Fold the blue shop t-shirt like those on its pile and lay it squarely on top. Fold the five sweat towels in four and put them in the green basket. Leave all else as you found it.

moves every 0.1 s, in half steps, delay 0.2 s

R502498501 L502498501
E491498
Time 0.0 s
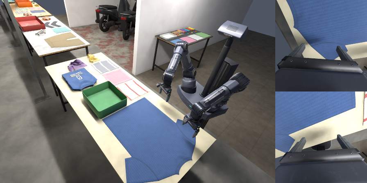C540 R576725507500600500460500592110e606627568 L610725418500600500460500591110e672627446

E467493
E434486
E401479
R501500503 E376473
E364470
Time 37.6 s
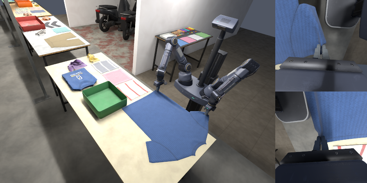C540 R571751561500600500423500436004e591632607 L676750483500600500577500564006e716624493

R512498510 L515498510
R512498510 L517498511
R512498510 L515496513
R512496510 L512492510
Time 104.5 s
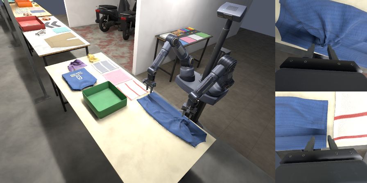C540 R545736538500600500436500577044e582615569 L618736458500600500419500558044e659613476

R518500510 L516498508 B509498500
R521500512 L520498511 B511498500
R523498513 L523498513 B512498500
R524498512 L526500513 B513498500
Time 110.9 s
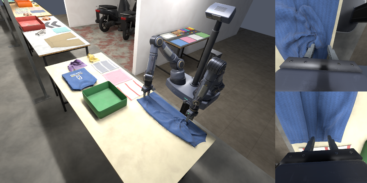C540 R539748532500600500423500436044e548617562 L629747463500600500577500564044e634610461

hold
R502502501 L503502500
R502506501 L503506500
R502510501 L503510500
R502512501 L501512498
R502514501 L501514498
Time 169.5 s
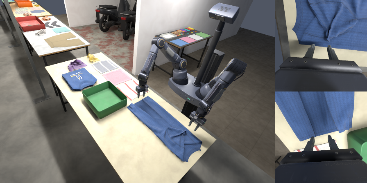C540 R526738520499600500410499456046e553619562 L626736432488599490437500577044e661606453

R534472531500528500500 L511466483509500489500
R531476525500524500497 L511472486508500491500
R520486516500514500497 L506482492505500494500
R508494506500504500497
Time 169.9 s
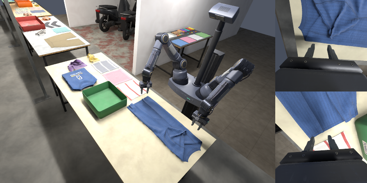C540 R533732526500600500403500475046e560611567 L628729429496600497437500577044e670605451

hold
hold
hold
hold
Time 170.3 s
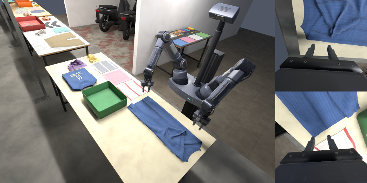C540 R536730528499600500401499484043e563609568 L629726427500600500437500577044e671605451

hold
hold
L501500498
hold
L502500501
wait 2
L496506492500514500500
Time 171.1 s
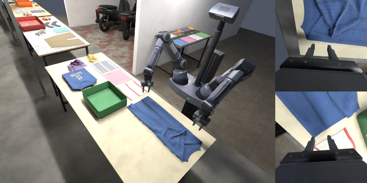C540 R536730528500600500401500483043e563609568 L629726427500600500436500577044e671605451

L493512484500528500500
L491516480500534500500
L491516480500536500503
L490516481500536500500
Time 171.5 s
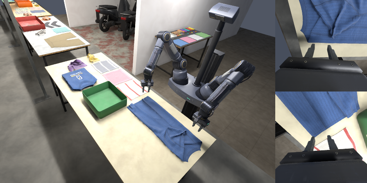C540 R536730528500600500401500483043e563609568 L628728425500600500447500585044e670607449

L490516481500536500500
L490516481500534500500
L491516480500534500500
L490514481499536502500
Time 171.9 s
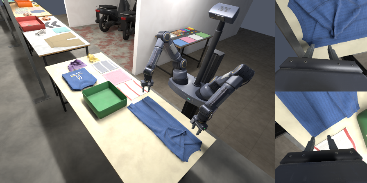C540 R536730528500600500401500483043e563609568 L626732420500600500471500596047e668611444

L490514481499536502500
L490516481500534500500
L491516480500534500500
L491516480500536500500
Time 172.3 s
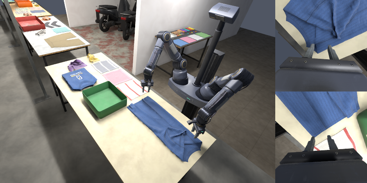C540 R536730528500600500401499483043e563609568 L623735416500600500497500600047e668616440

L491514480500534500500
L490514481500534500500
L491514482499534502503
L490516481499534502500
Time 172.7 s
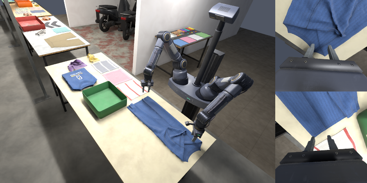C540 R536730528500600500401500483043e563609568 L621739411500600500523499597047e667621435

L490516481500536500500
L490516481500536500500
L491514480499534502500
L491514480497534500500
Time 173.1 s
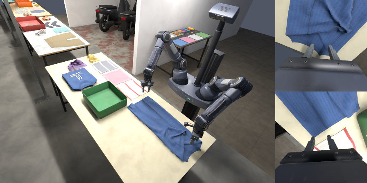C540 R536730528500600500401500483043e563609568 L618743407500600501548500588050e666626431

L490516481500534500500
L490516481500536500500
L491514482500532500500
L493508489500520500500
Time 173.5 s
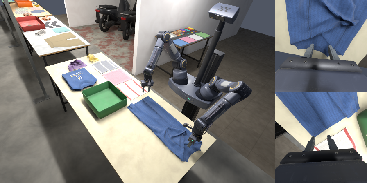C540 R536730528500600500401500483043e563609568 L616746402500600500568500573050e666631428

hold
L502498501
hold
hold
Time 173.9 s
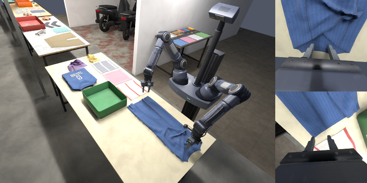C540 R536730528500600500401500483043e563609568 L615748400500600501577500564050e666635426

hold
hold
L500498503
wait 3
L502502501
L502506501
L500510503
L500512503
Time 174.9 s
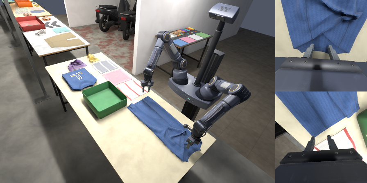C540 R536730528500600500401500483043e563609568 L615748400500600500577500564050e666635426

L500514503
L500516500
L500516500
L500516503
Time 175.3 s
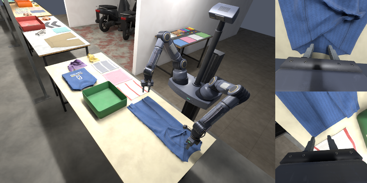C540 R536730528500600500401500483043e563609568 L615751400500600501577500564050e665637425

L500516503
L500516503
L500514500
L500512500
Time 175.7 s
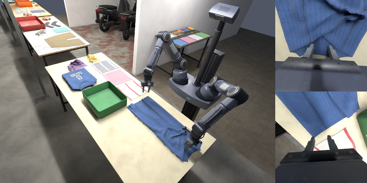C540 R536730528500600500401500483043e563609568 L615755401500600501577500564050e663639424

L502510501
L500508503
L500508503
hold
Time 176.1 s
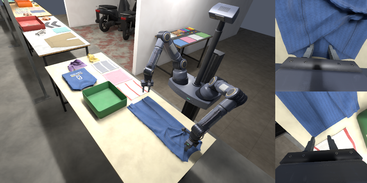C540 R536730528500600500401499483043e563609568 L615758400500600501577500564050e663641424

hold
L504508498
L507508495
L512508492
L514508489
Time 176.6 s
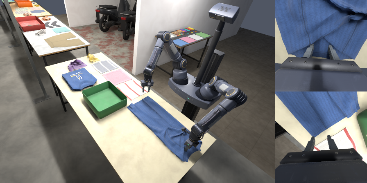C540 R536730528500600500401500483043e563609568 L615758400500600501577500564050e662642423

R502498501 L517508485
L517508485
L518508484
L518508484
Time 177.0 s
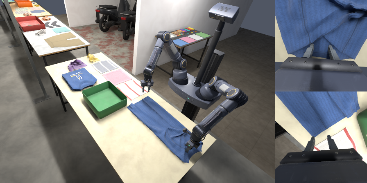C540 R536730529500600500401500483043e563609568 L616758398500600501577500564050e664642423

L517508485
L516508487
L514508489
L513508490
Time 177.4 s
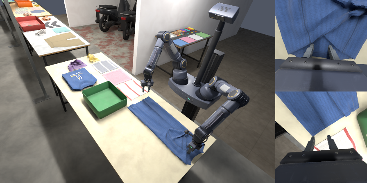C540 R536730529500600500401500483043e563609568 L618758395500600501577500564050e666643422

hold
hold
hold
hold
